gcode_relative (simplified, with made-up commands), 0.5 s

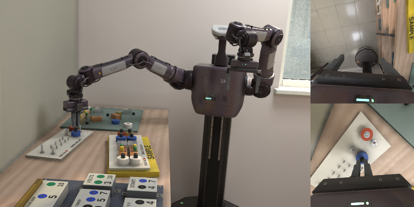R 537 -630 72, 0 0 -100, -82 57 1, 10. L 493 137 319, 0 0 -100, 0 -100 0, 110. Base. Camera 1984 175 560, -94 -26 -22, -28 96 5

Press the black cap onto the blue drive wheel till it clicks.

T1 G91 G1 X-0.4 Y0.1 Z-4.8 A0.0 B0.0 C0.0 S0.0
